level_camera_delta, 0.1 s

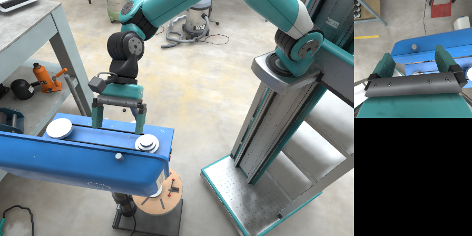R -129 457 335, -10 71 -70, -99 0 15, 94. Camera 1669, 2 78 62, 100 -3 0

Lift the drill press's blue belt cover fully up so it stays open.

R503474524
